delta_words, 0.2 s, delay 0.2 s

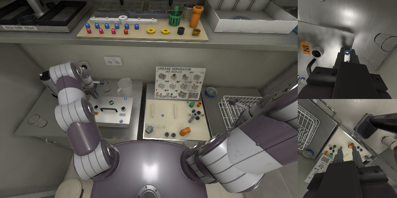R 406 543 192, 0 100 0, -68 0 -73, 31. L -397 713 507, 0 100 1, 2 -1 100, 20. Base. Camera 901, 0 83 55, 100 0 0

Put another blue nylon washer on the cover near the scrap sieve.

R right 0 tipaway 0 L right 1 down 8 tipaway 0 close 20 B500500500
